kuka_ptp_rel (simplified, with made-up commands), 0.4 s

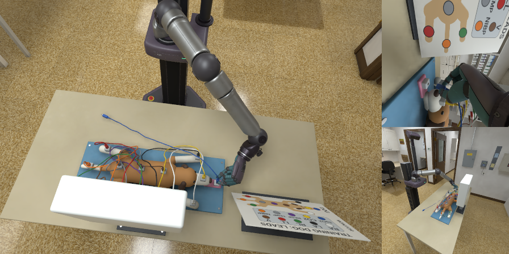R joints -32 82 29 51 75 -76 -120, 661 305 87, 24 -77 -59, 97 25 7, 1, tips 17 36 124, 16 58 125, 7 45 63, -10 43 56, -22 42 51. Torso joints 756. Base. Camera 920 159 1079, -44 0 -90, -12 99 5

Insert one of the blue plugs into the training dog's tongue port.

GRIP(0.0)
SET_thumb({thumb_x -1.9, thumb_y -10.6, thumb_z 3.3})
SET_index({index_x -1.6, index_y 9.1, index_z 4.0})
